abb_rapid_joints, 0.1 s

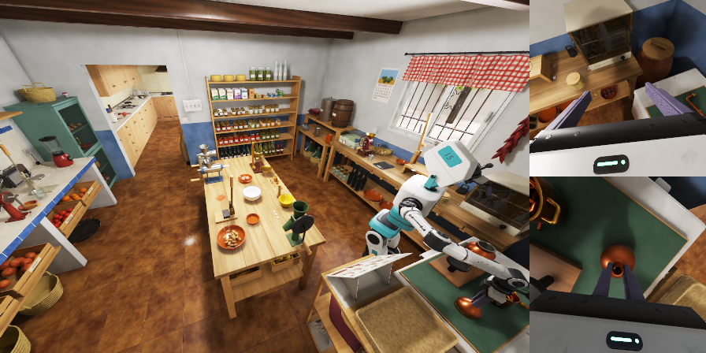R joints 111 53 -119 83 -76 80 -160, 518 -363 104, 0 0 -100, 11 -99 0, 25. L joints 7 147 55 126 -52 108 -64, 267 293 429, 35 61 -71, 86 -50 0, 128. Torso joints 371. Base. Camera 174 -1532 1172, -67 50 -55, 59 81 1
T_ROB_R: MoveAbsJ [111.0,52.7,-118.7,83.1,-75.7,79.9,-160.1], vmax, fine, tool0;
T_ROB_R: g_MoveTo 24.7;
T_ROB_L: MoveAbsJ [7.4,147.0,54.6,126.0,-51.7,108.2,-64.1], vmax, fine, tool0;
T_ROB_L: g_MoveTo 128.0;
Set_torso [371.3];
Set_base [0.0,0.0,0.0];

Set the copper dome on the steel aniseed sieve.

T_ROB_R: g_MoveTo 0.0;
